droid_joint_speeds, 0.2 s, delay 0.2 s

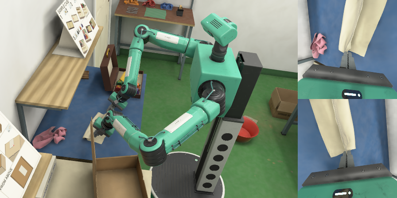R joints 96 10 -127 101 -129 60 32, 607 -6 841, 53 0 -85, 83 -19 52, 2. L joints 75 49 -98 105 48 -51 -27, 645 215 841, 51 -17 -84, -84 10 -53, 2. Torso joints 644. Base. Camera 417 1350 2007, -3 -79 -61, -99 -6 13

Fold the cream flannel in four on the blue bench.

[-0.13, -0.04, -0.04, 0.07, -0.22, 0.10, 0.19, 0.97, -0.16, 0.06, -0.01, 0.11, -0.32, 0.02, 0.18, 0.97, 0.000, 0.000, 0.000, 0.00]
